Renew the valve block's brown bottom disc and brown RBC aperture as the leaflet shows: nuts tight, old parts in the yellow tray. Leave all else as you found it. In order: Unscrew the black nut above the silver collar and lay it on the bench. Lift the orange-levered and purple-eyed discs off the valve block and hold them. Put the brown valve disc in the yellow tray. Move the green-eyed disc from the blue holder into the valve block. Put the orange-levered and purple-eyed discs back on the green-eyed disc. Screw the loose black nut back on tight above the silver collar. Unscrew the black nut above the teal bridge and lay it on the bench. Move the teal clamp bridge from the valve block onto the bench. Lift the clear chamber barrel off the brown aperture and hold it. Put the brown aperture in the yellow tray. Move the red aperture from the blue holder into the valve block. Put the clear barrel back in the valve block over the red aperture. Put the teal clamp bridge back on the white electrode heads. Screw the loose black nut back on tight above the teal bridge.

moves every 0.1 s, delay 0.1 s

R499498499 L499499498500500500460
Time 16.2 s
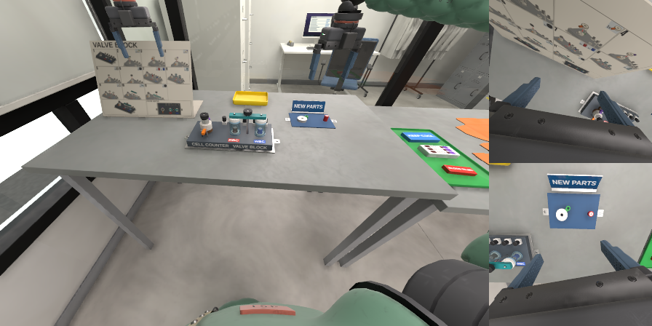C544 R573542394500600500598500517110e667507311 L412532418500600500598500518110e358495305

L503500496500500500460
L509501491500499500460
L519503483500497500460
L529506475500495500460
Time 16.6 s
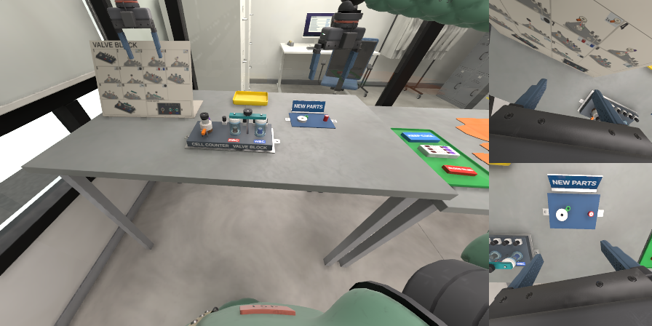C544 R573542394500600500598500517110e667507311 L415533416500600500598500519076e357495304

L536509470500493500470e501498500
L539511468500492499500e502497500
L540511467500491499500e504497502
L540512467500490500500e505498503
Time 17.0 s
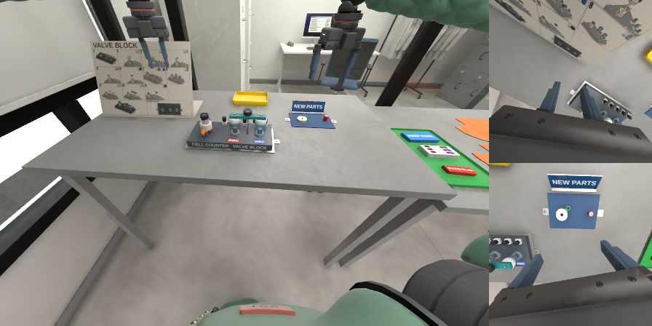C544 R573542394500600500598500517110e667507311 L431537404500600500596500529039e356493302

L541512466500489500500e507497505
L540513466500489499500e509496506
L540514467500490499500e511496507
L540515467499490499500e513496509
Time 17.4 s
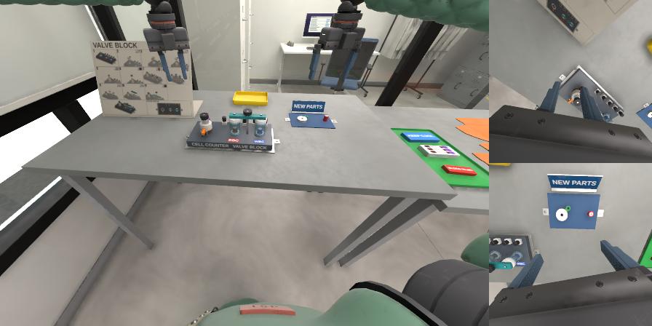C544 R573542394500600500598500517110e667507311 L449543389500600501590500544039e357490301

L539516468499491499500e514497511
L536518470500493499500e514498512
L526519478500495500500
L515518486
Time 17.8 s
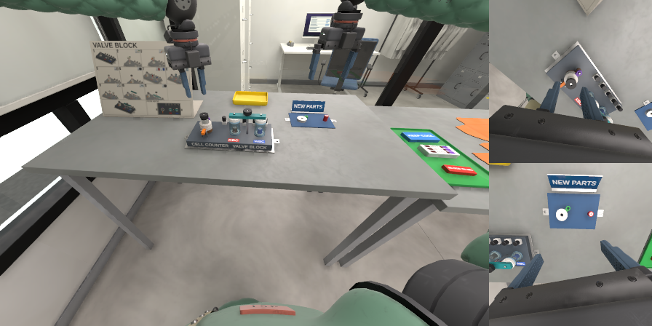C544 R573542394500600500598500517110e666507311 L466551377500600500584500555039e362487303

L505514494500499499500
L501510497
R499498498 L499504498
L499500499
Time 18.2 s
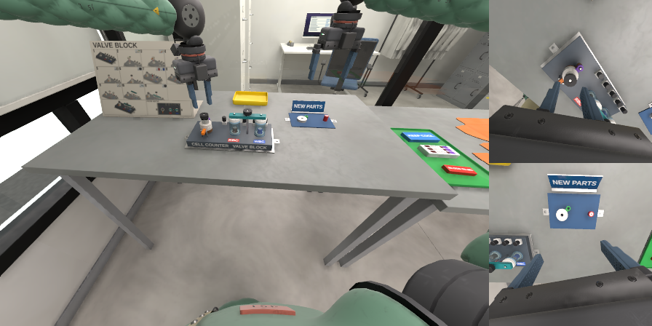C544 R573542394500600500598500517110e666507311 L469558374500600500583500556039e363488305

hold
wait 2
L499499499
hold
L498498498
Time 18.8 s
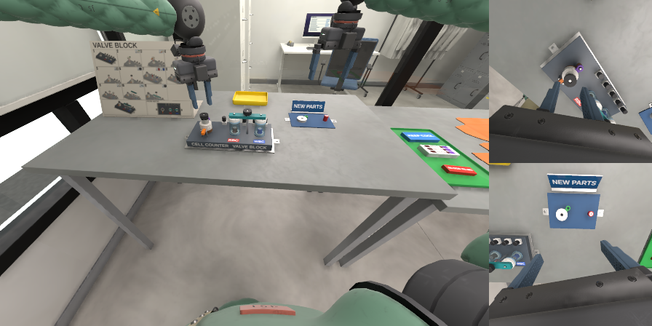C544 R573542394500600500598500517110e666507311 L468558375500600500583500556039e363488305

hold
L499498498
hold
hold
L499506499
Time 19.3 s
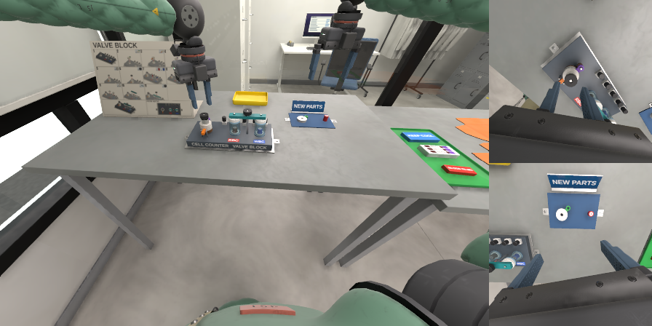C544 R573542394500600500598500517110e666507311 L468558374500600500583500556039e363488305

L499514499
L498520500e503509509
L498521499
L499515498
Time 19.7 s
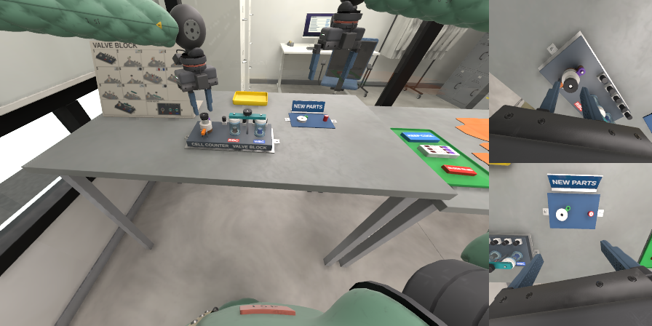C544 R573543394500600500598500517110e666507311 L468565375500600500583500556039e362491306

L500508499
L499503499
L499501499
hold
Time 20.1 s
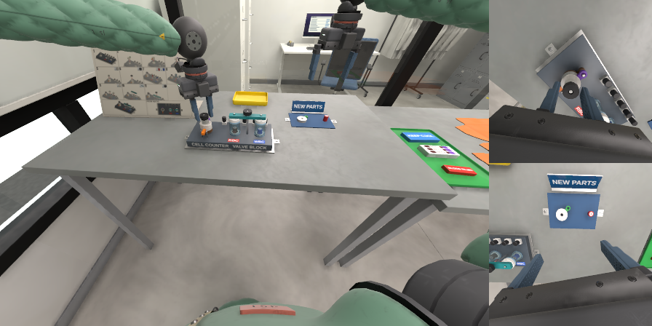C544 R573543394500600500598500517110e666507311 L468569375500600500583500556039e362493308

L499499499500500500481
hold
hold
hold
hold
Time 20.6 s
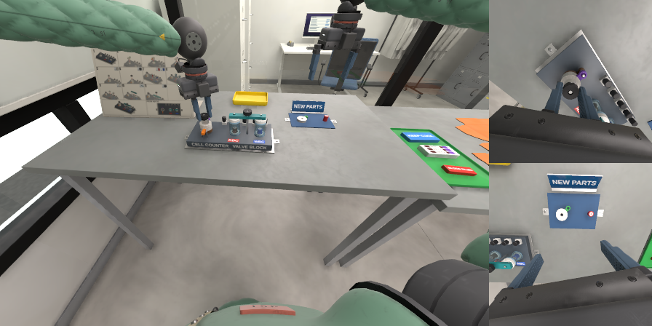C544 R573543394500600500598500517110e666507311 L468569375500600500583500556029e362493308

hold
L499498498500486500500
L499498498500471500500e508491501
L499498498500459500500
L499498498500452500500e512484499
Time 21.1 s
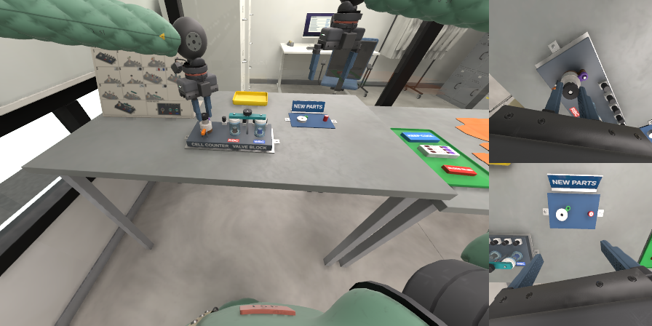C544 R573543394500600500598500517110e666507311 L468569375500600500569500572029e363490307

L499498498500448500500
L499498498500447501500e515481498
L499498498500447500500e517480497
L499498498500448500500
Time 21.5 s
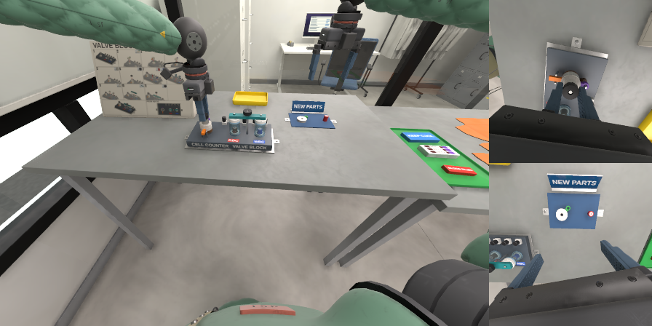C544 R573543394500600500598500517110e666507311 L468569375500600500503500600029e367482304

L499498498500449500500e518480498
L499498498500448500500
L499498498499449500500e522479498
L499498498499448500500
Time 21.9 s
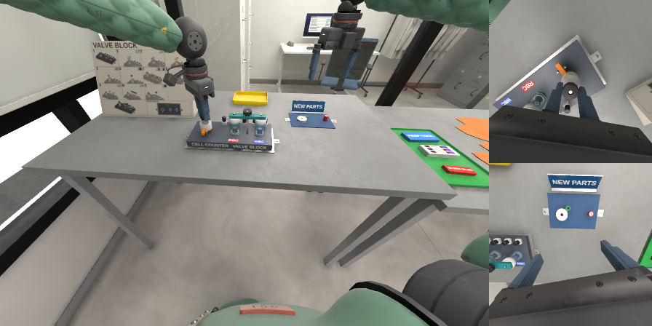C544 R573542394500600500598500517110e666507311 L468569375500600501425500566029e375469300

L499498498500448500500
L499498498500448500500e527477496
L499498497499448500500
L499498497499449500500e532477496
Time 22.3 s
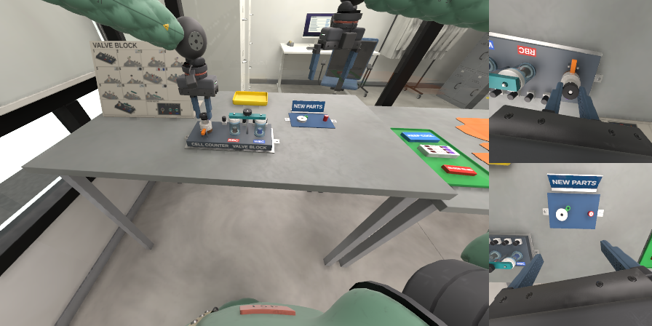C544 R573542394500600500598500517110e666507311 L468569375501600501400500504029e382461296

L499498498499448500500
L500498498500448501500
L500498498500449501500
L500498498500449500500
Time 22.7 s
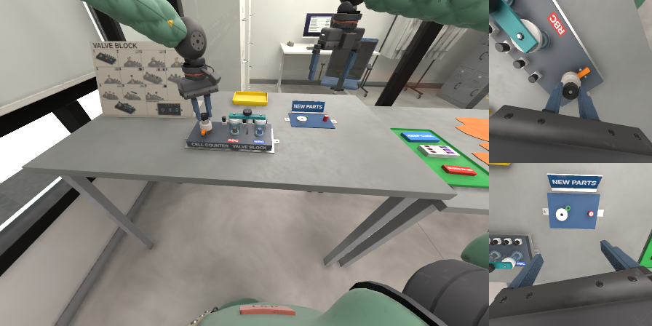C544 R573543394500600500598500517110e666507312 L468569375500600500425501434028e394450292

L499498498499455500500e520494501
L499498498499465500510e499507508
L499498498500480500509e493510510
L499498498500493500500
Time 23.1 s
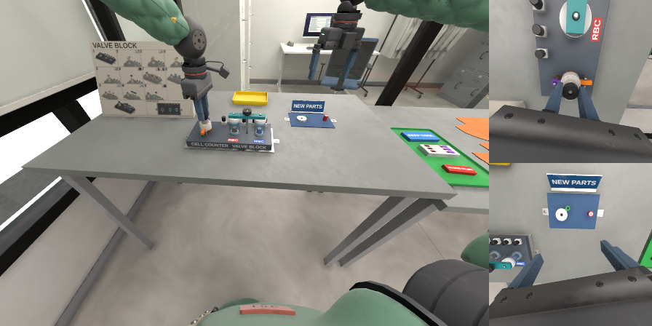C544 R572542394500600500598500517110e666507312 L468568375500600500484500401039e401445289

hold
L500499499500503500500e498508511
L500499499500515500500e474524518
L499499499500528500500e453542525
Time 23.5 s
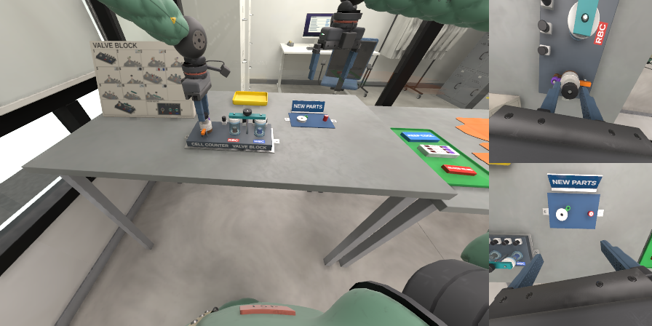C544 R573542394500600500598500517110e666507312 L468568375500600500485500401037e400446290

L497500499500540500500
L498499499500548500500
L501498498500552500500
L501498498500551500500
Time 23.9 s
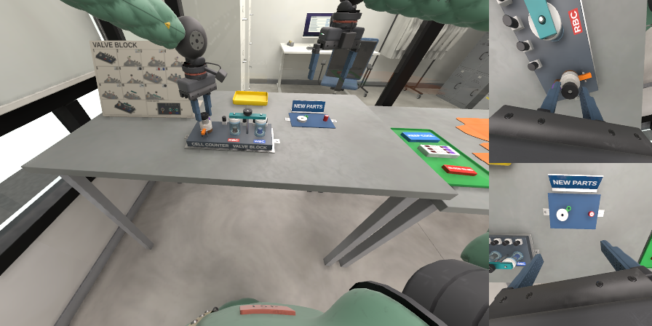C544 R573542394500600500598500517110e666507311 L468568375500600500434500425037e383460296

L500499499500553500500
L499499499500552499500e483530516
L499500499500552499500
L499499499500553500500e488527514
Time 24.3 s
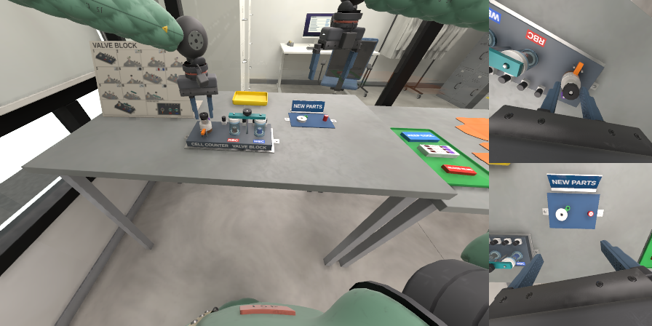C544 R573543394500600500598500517110e666507311 L468568375500600500400500502037e371475302

L499499499500553500500
L500498499500552500500e491525512
L500499498500552500500
L500499498500552500500e493524512
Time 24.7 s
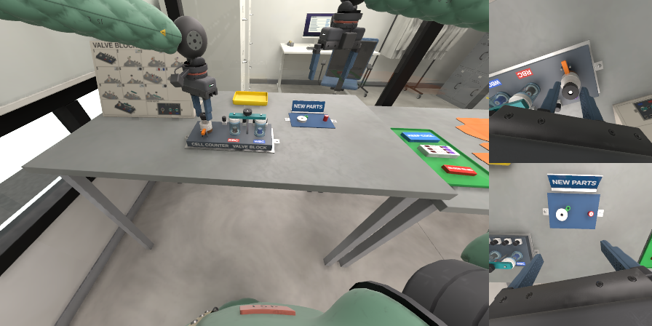C544 R573542394500600500598500517110e666507311 L468568375500600500424500565037e367482304

L499499499500552500500
L499499499500552499500e494523511
L499499499500551500500
L499498499500552500500e497521510
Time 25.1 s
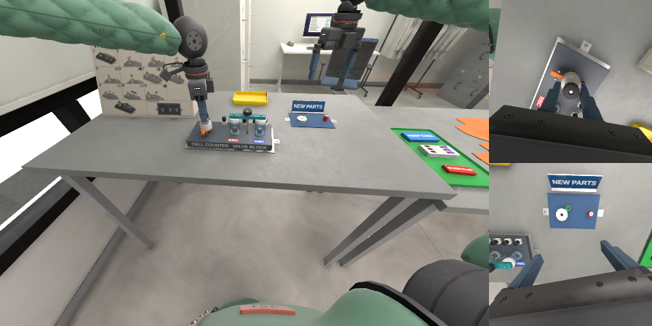C544 R573542394500600500598500517110e666507311 L468568375500600500493500600037e363492307

L499499499500552500500
L499499499500552500500e497521509
L499499498500552500500
L500499499500552500500e499518509
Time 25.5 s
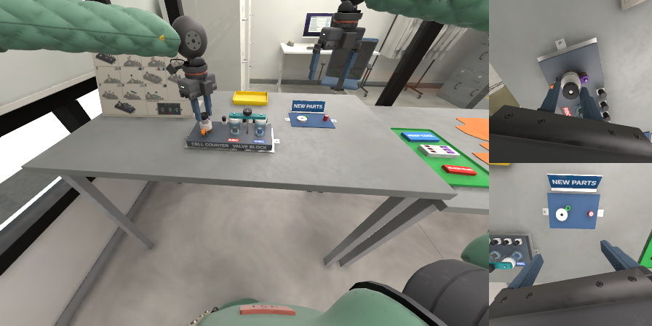C544 R573542394500600500598500517110e666507311 L468568375500600500573500569037e359501310

L500499499500552500500
L500499499500552500500e500518509
L499499499500553500500
L499498499500551500500e500518508
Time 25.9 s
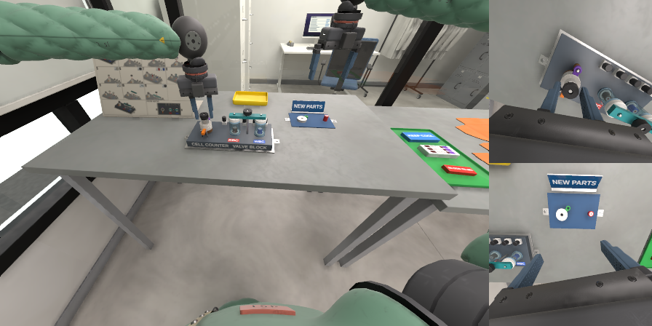C544 R573542394500600500598500517110e666507311 L468568375500600500600500506037e358506312

L499499498500545500500
L499499498500536500500
L499499499500519500500e503506505
L499498499500507500500
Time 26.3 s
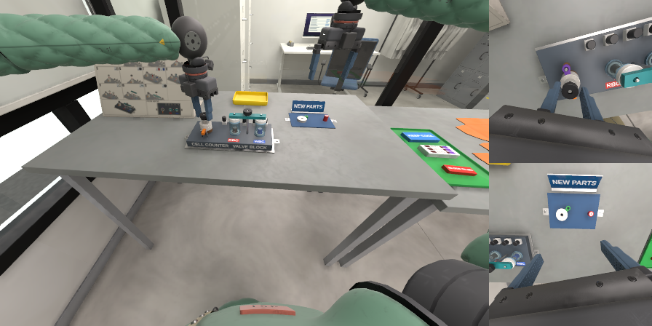C544 R573542394500600500598500517110e666507311 L468568374500600500580500441037e357512313

L500498499
L499499499500500500483
L499499499
hold
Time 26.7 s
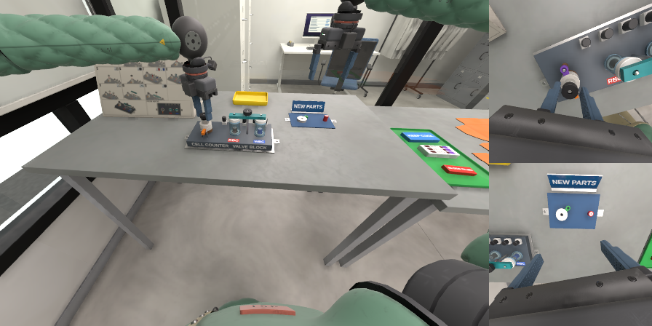C544 R573542394500600500598500517110e666507311 L468568375500600500579500438037e357512314

hold
hold
L500499498500499500492
hold
hold
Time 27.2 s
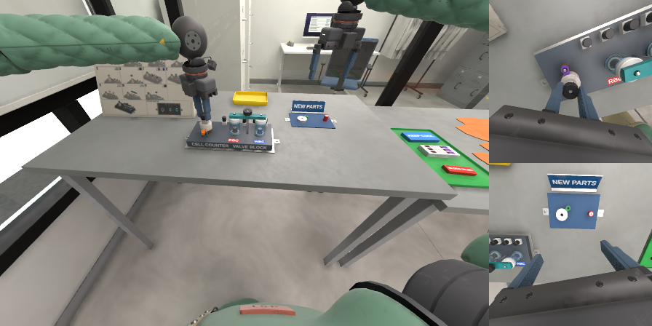C544 R573542394500600500598500517110e667507311 L468568375500600500579500439028e357512313

L500499499500486500500
L500499499500471500500
L499498499500459500500e505491500
L499498499500451500500
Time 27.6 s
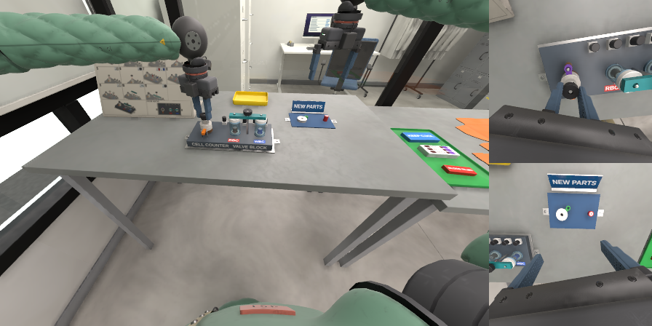C544 R573542394500600500598500517110e667507311 L468568375500600500593500464028e358511313

L499498499500447500500e506487499
L499498499500447500500
L499498499500447500500e507487500
L499498499500448500500
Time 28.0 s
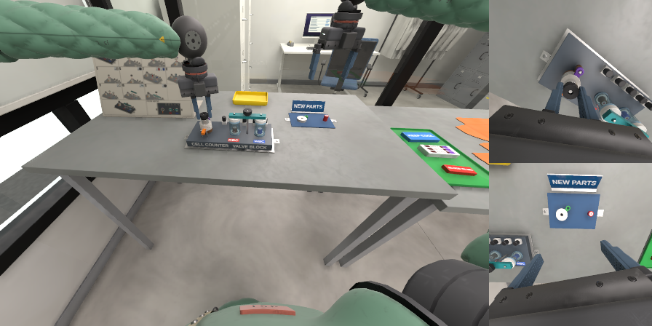C544 R573542394500600500598500517110e666507311 L468568375500600500591500540028e359504311

L499498499500448500500e508486499
L499498499500449500500
L499498499500448500500e509485499
L499498499500448500500
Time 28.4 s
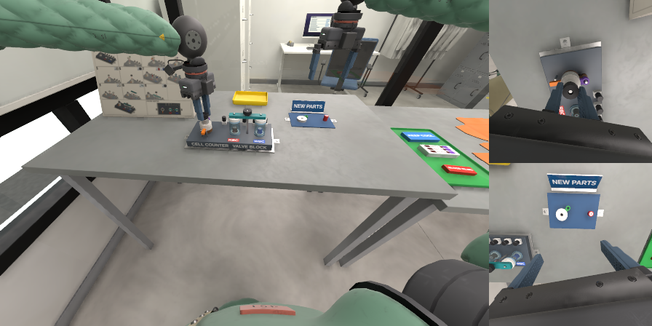C544 R573542394500600500598500517110e666507311 L468568375500600500537500593028e361497309

L499498499500448500500e510484499
L499498498500447500500
L499498498500447500500e512482498
L499498498500448500500
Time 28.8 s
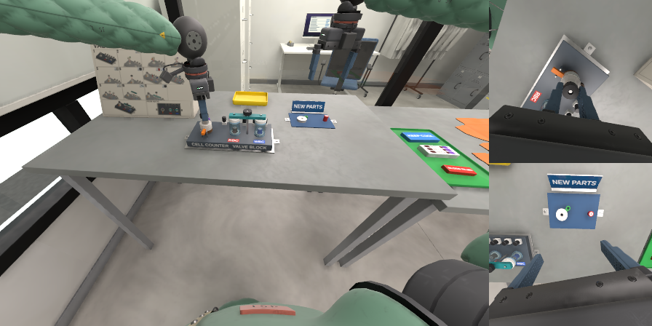C544 R573543394500600500598500517110e666507311 L468568375500600500460500592028e363489307

L499498498500448500500e514482498
L499498498500447500500
L499498498500447500500e517480497
L499498498500448500500
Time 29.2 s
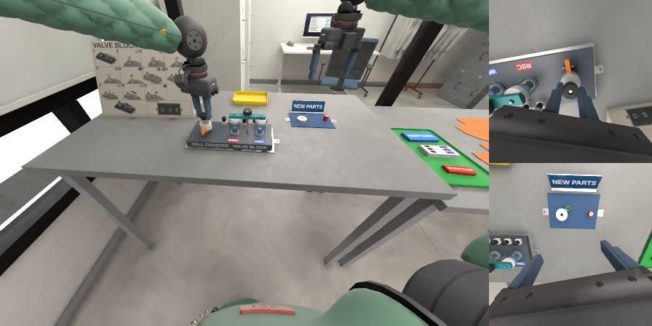C544 R573542394500600500598500517110e666507311 L468568375500600500406500535028e368480303

L499498498500449500500e519480497
L499498498500448500500
L499498498500447500500e523478497
L499498498500448500500
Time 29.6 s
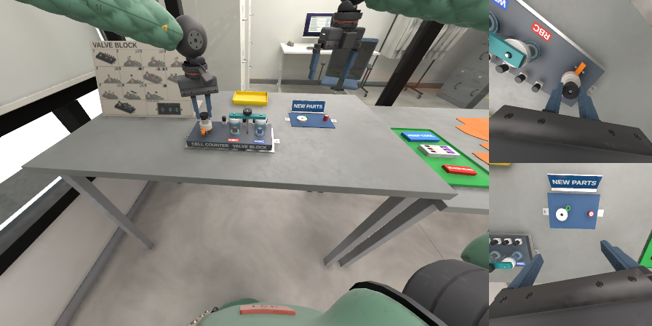C544 R573542394500600500598500517110e666507311 L468568375500600500413500451028e377467299

L500498498500447500500e527477496
L500498498500448500500
L500498498500456500500e510497504
L500498498500465500510e492514511
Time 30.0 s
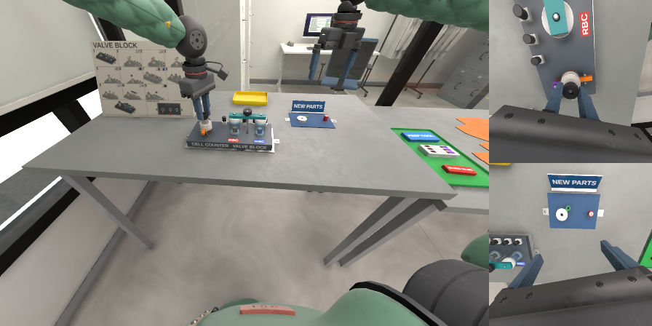C544 R573542394500600500598500517110e666507312 L468568375500600500463500407028e384458295

L499498498500481499509
L500498498500493499500e498509509
L500498498500499500500
L500499499500503500500
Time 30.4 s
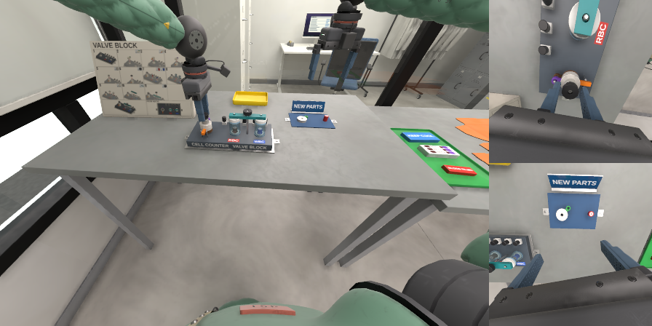C544 R573542394500600500598500517110e666507311 L468568375500600500487500401037e382461296

L499499499500515500500
L499499499500528500500
L499499499500540500500
L499499499500548500500
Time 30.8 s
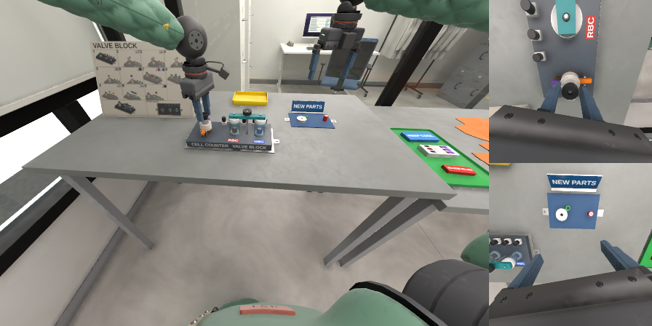C544 R573543394500600500598500517110e666507312 L468568375500600500459500409037e379464298

L499499499500552500500e484530515
L499499499500553500500
L500498499500553500500e488527514
L500499499500553500500
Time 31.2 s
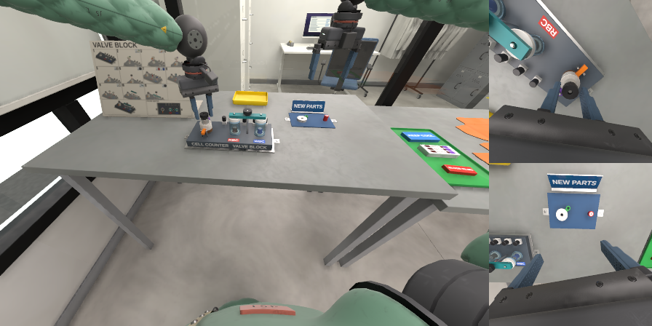C544 R573542394500600500598500517110e666507311 L468568375500600500407500464037e371475302

L499499499500552500500e490526513
L499499498500552499500
L500498498500552499500e493524511
L499499499500552500500
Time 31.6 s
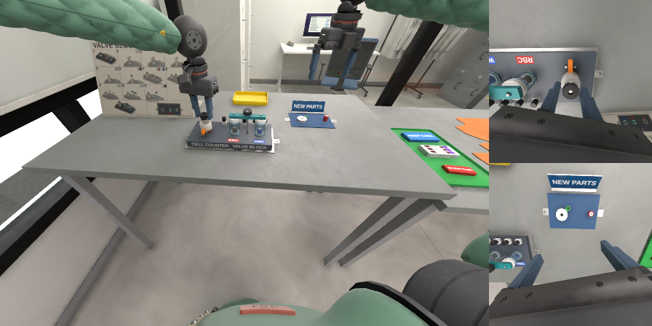C544 R573542394500600500598500517110e666507311 L468568375500600500413500550037e364487306

L500499499500552500500e496522511
L499499499500551500500
L499499499500552500500e496521510
L499499499500552500500
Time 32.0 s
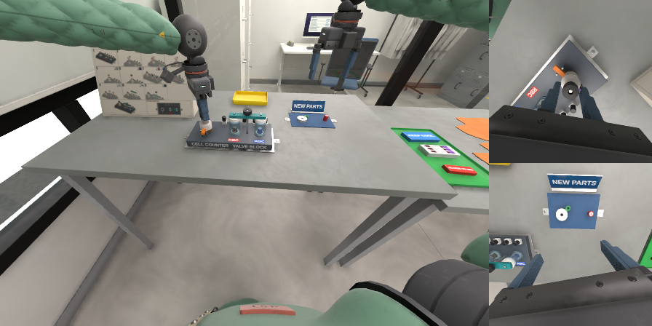C544 R573542394500600500598500517110e666507311 L468568375500600500464500593037e362494308

L499498499500552500500e498520510
L499499498500551500500
L500499498500552500500e499519509
L500499499500553500500
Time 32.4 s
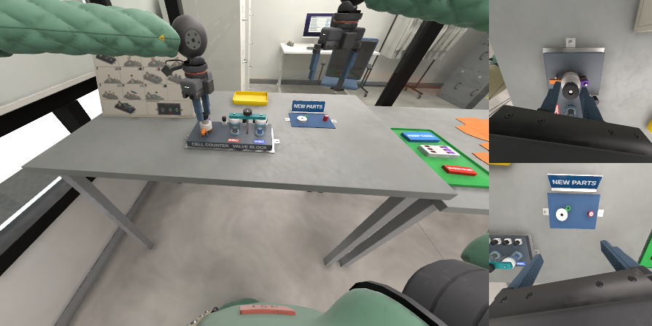C544 R573542394500600500598500517110e666507311 L468568375500600500540500592037e359501310

L499499499500553500500e500519509
L499499499500552500500
L499499499500552500500e500517508
L499499499500551500500
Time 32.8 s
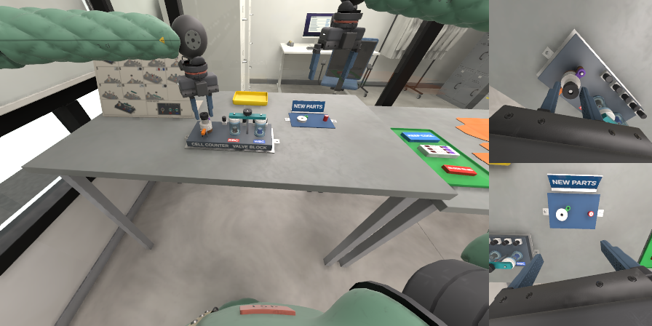C544 R573542394500600500598500517110e666507311 L468568375500600500594500535037e358508312

L499498499500551500500e501516507
L499499498500552500500
L500499499500544500500e502514507
L500499499500535500500
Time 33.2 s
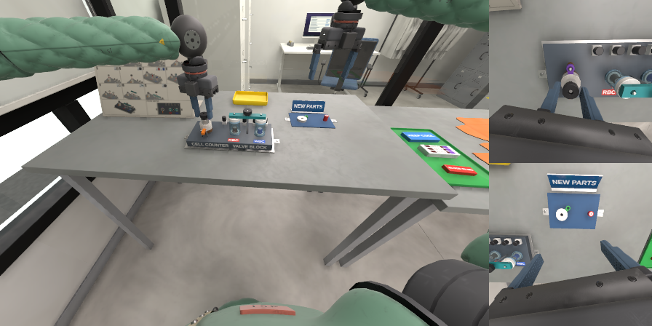C544 R573542394500600500598500517110e666507311 L468568375500600500592500461037e357514314

L499499499500520500500
L499499499500507500500
hold
L500498498500500500483
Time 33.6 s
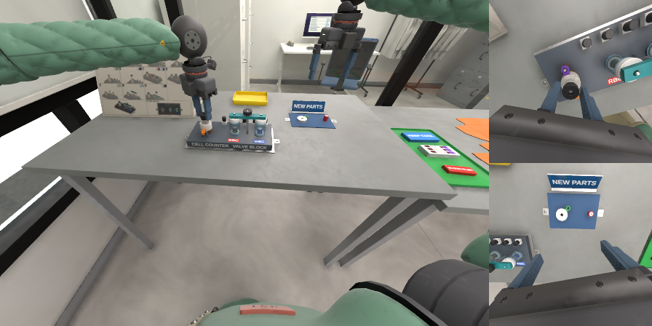C544 R573542394500600500598500517110e666507311 L468568375500600500579500439037e357517315

hold
hold
L499499499
hold
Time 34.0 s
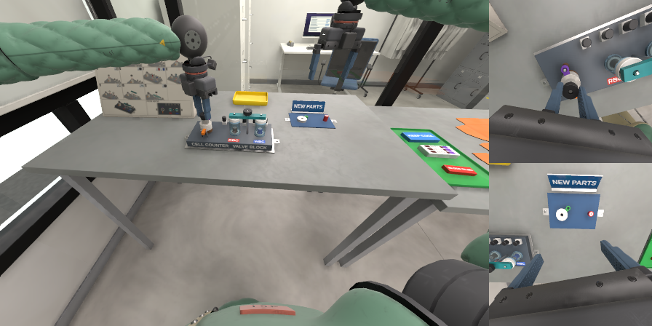C544 R573542394500600500598500517110e666507311 L468568375500600500579500439028e357517315

hold
L499499499500486500500
L499499499500470500500e503495501
L499499499500458500500
L499499499500451500500e504489499
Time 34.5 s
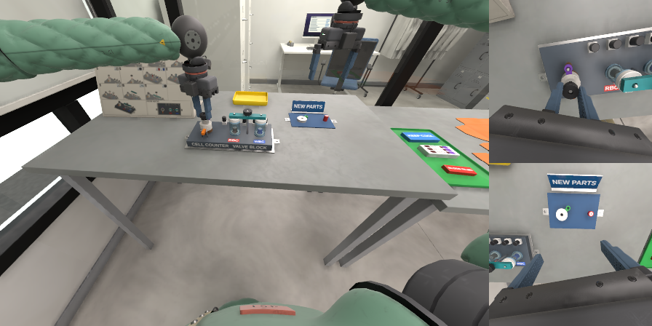C544 R573542394500600500598500517110e666507311 L468568375500600500594500465028e357515315

L499499499500449500500
L499499499500447500500e505488499
L499499499500448500500
L499499499500448500500e505488499
